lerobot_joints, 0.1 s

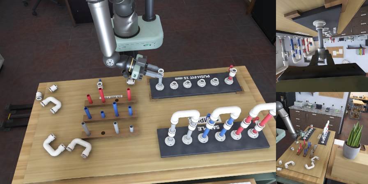R joints 25 34 16 130 86 66 18, 472 137 126, 25 93 -26, -97 26 0, 23. Torso joints 527. Base. Camera 1077 13 803, -60 2 -80, 8 100 -4
{"j1.pos": 25.3, "j2.pos": 34.1, "j3.pos": 16.5, "j4.pos": 129.6, "j5.pos": 85.9, "j6.pos": 66.1, "j7.pos": 18.2, "grip.pos": 21, "t1.pos": 527.2, "forward.pos": 0.0, "left.pos": 0.0, "turn_left.pos": 0.0}

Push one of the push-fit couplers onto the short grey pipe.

{"j1.pos": 25.2, "j2.pos": 36.1, "j3.pos": 16.3, "j4.pos": 129.4, "j5.pos": 86.3, "j6.pos": 65.8, "j7.pos": 16.3, "grip.pos": 0, "t1.pos": 527.2, "forward.pos": 0.0, "left.pos": -0.2, "turn_left.pos": 0.0}
